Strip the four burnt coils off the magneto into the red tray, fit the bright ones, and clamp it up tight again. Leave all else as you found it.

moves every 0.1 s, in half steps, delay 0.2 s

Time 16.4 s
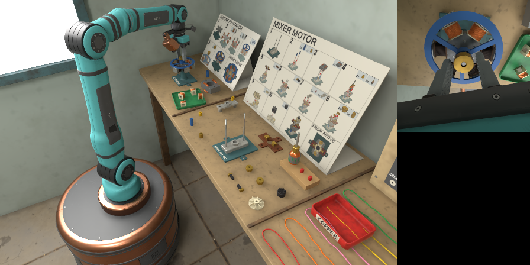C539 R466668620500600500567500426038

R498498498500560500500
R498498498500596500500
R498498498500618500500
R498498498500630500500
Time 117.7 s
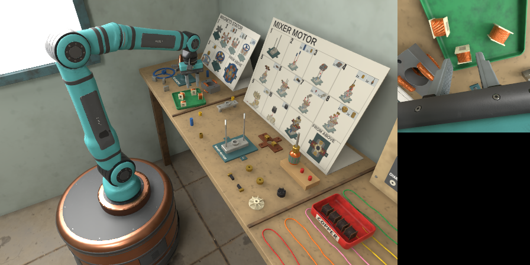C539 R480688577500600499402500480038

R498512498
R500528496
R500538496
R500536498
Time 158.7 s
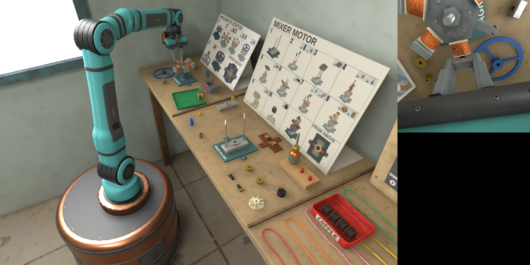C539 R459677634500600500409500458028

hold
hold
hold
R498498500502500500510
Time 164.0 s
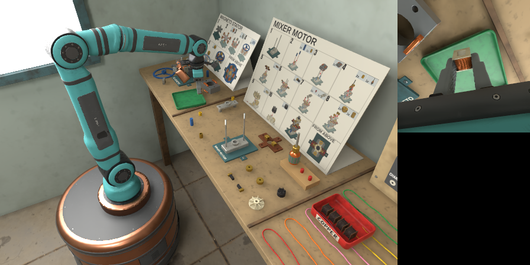C539 R488686566500600500507500400025

R411440612500510500500
R401452625502510500500
R395460629502510500500
R393464631502510500500
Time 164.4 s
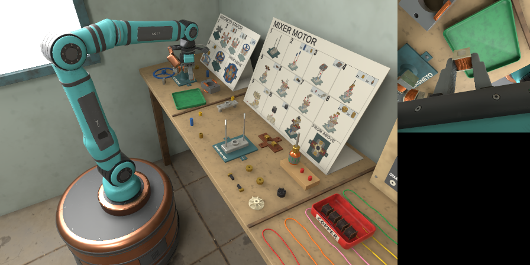C539 R477674580500600499502499400025

R393464633502512502500
R395466631502512502500
R403472622502510502500
R413486608502508500500
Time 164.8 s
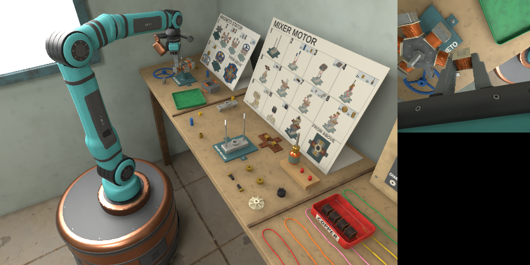C539 R459667602501600499496499400025

R436526578502506502500
R459564547
R481582520
R492572506
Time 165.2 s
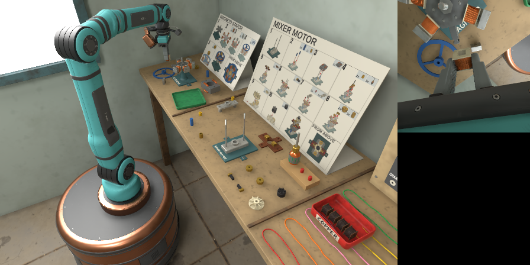C539 R446667620500600500491500400025

R496542500
R498518498
hold
hold
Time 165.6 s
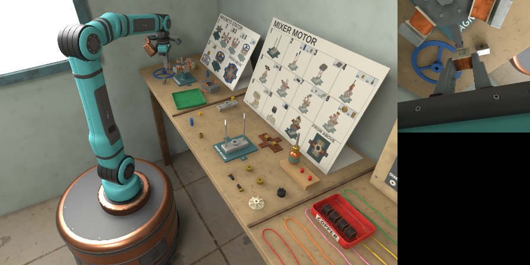C539 R444679622500600500491500400025

hold
R502498498
R506498498
R512498498
R514498498
R516498498
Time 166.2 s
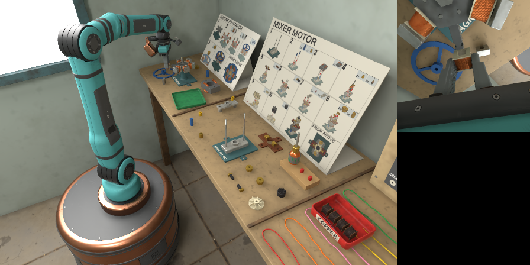C539 R445679622499600500491500400025

R514498496
R516496496500500498500
R520496495
R522496497
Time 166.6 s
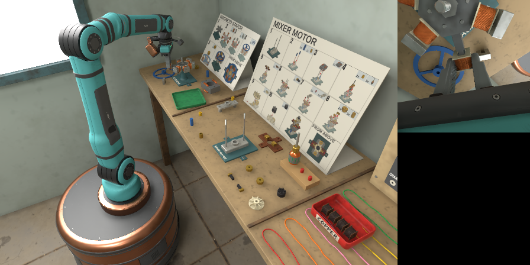C539 R448679621499600500491500400025

R524498497
R522498495
R520498495
R516496496
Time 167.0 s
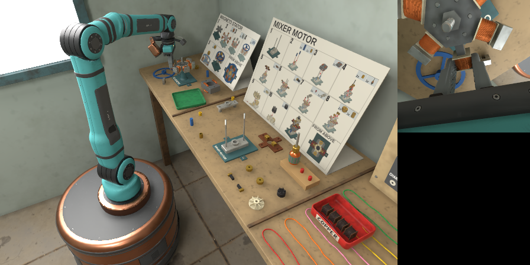C539 R451679621500600500491500400025

R510496498
R506496498
hold
hold
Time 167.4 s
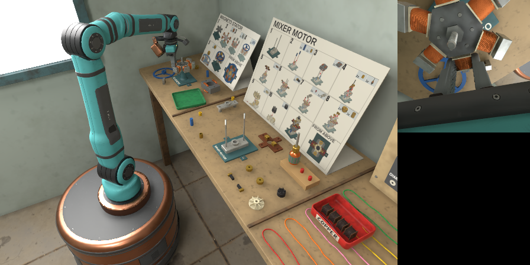C539 R455679621500600500491500400025

R500498498500500500510
R500498498500500500508
hold
hold
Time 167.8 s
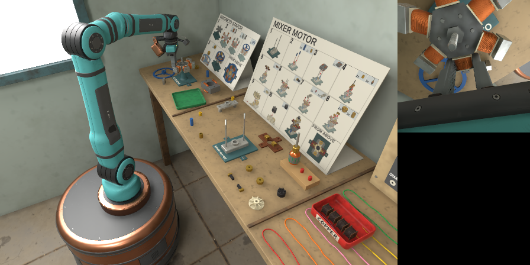C539 R455679621500600500491500400035

hold
hold
R498474498
R496452498
R488440494
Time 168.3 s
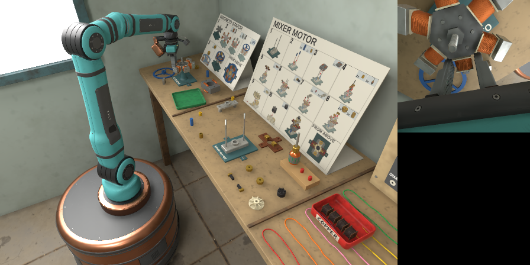C539 R455679621500600500491500400033

R474452487500500498507
R447492475
R423534464
R415574460
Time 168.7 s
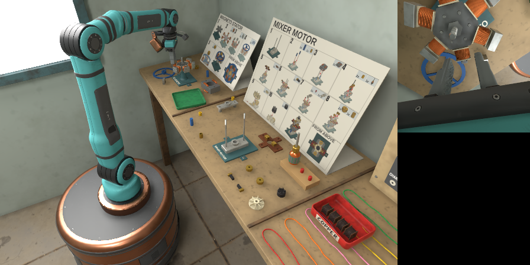C539 R454672620500600500490500400040

R423592464
R449586477
R472566487
R490538494
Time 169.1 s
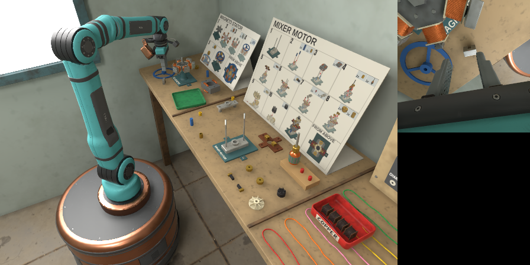C539 R441681614501600500490500400040

hold
hold
hold
R498512498
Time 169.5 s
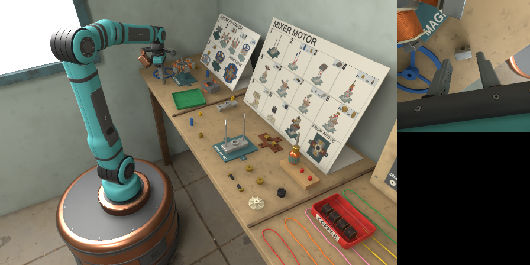C539 R438690613501600500491500400040

R498526498
R498538498
R498536500
R498524498
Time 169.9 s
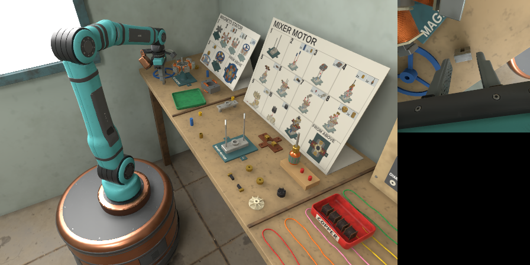C539 R438693613500600500491500400040

R498512498
hold
hold
hold
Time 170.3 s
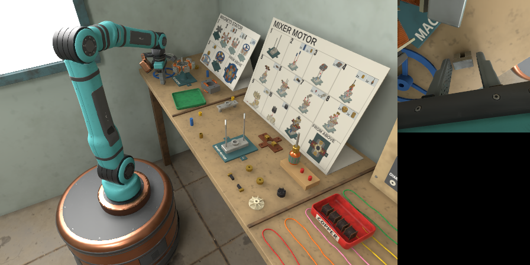C539 R438697613500600500491500400040

R498498500500500500460
hold
hold
hold
hold
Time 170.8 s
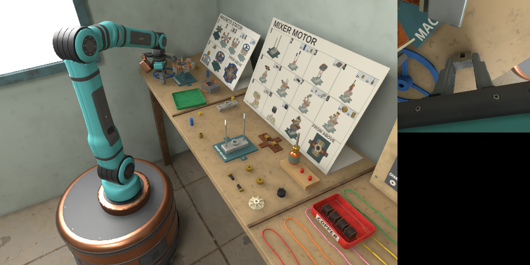C539 R438698613500600500491500400028

hold
R500478498
R500452498
R508414504
R518388512
R537380525
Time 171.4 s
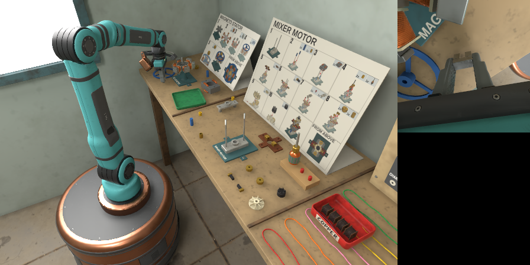C539 R438693613500600500491500400028

R549386533
R553414535
R547442533
R533480521
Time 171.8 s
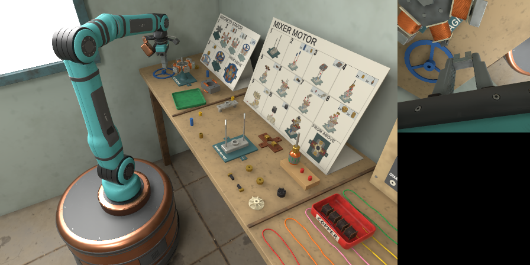C539 R444674617500600500491500400028

R518506512
R506516504
hold
hold
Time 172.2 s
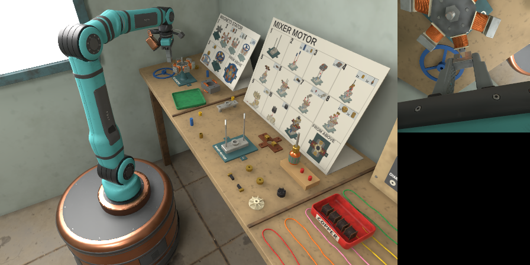C539 R450671621500600500491500400028

R498498498
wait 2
R498502498
R500506498
R500508498
R500510498
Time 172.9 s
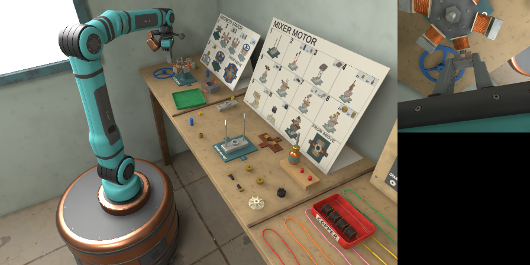C539 R450672621500600500491500400028

R498508498
R498510498
R498510498
R498514498
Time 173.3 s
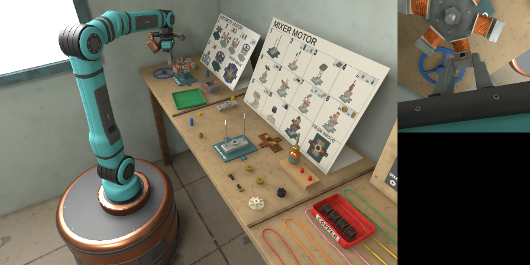C539 R450674621500600500491500400028

R498514498
R498514498
R498512498
R498508498
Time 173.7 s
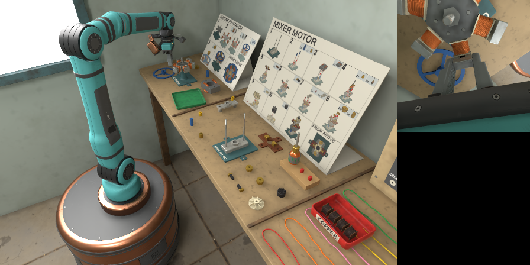C539 R450677621500600500491500400028

R498504498
hold
hold
R498500498500500500510
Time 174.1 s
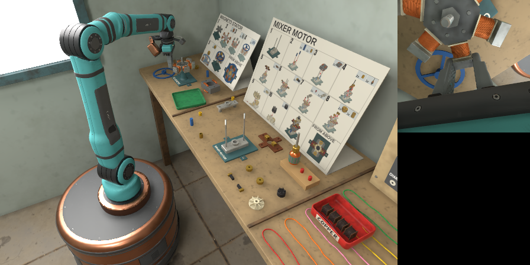C539 R450679621500600500491500400028

hold
hold
hold
hold
hold
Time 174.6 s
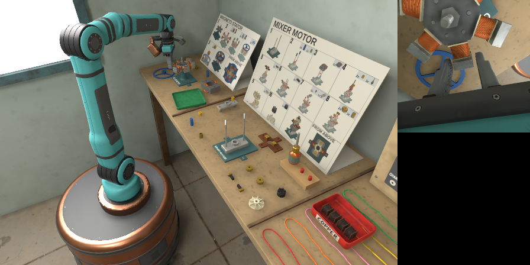C539 R450679621500600500491500400038

R498472500
R496450502
R486442514500498500500
R475460533500494500504
R454500565500488500500
R438538590500484500500
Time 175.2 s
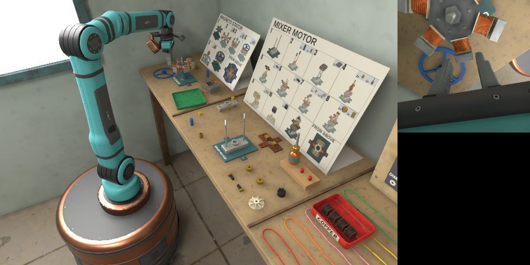C539 R450673622500600500491500400038

R430574596500482500500
R438592586500484500500
R455586557
R475570531
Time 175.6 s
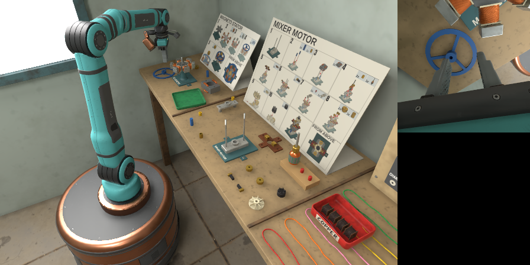C539 R441677635500600499499499400042

R488540510502498502500
hold
hold
hold
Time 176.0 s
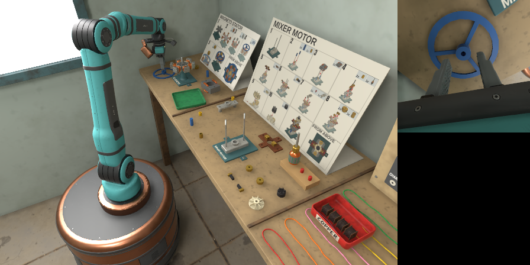C539 R435690643500600499503499400042

R500514500
R500528500
R500540500
R498536498
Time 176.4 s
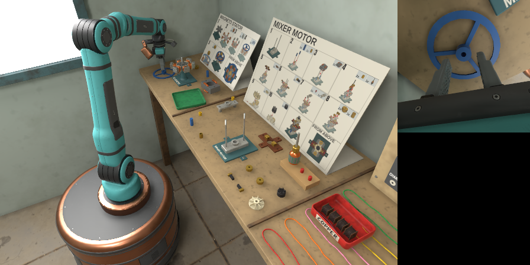C539 R435691643500600500504500400042

R498524498
R498512498
hold
hold
